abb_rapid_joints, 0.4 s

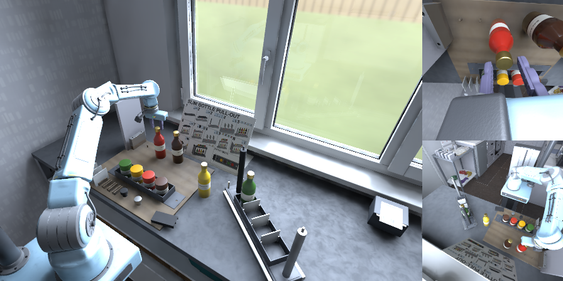R joints -42 61 -43 60 14 85 -36, 667 274 203, 0 0 -100, 26 -96 0, 39. Torso joints 587. Base. Camera -80 -539 886, 69 43 -58, 54 -84 1
MoveAbsJ [-42.0,61.4,-42.9,59.6,14.3,85.4,-36.2], vmax, fine, tool0;
g_MoveTo 39.3;
Set_torso [587.1];
Set_base [0.0,0.0,0.0];

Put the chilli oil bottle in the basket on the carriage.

MoveAbsJ [-41.6,62.2,-42.2,60.6,15.6,83.0,-36.2], vmax, fine, tool0;
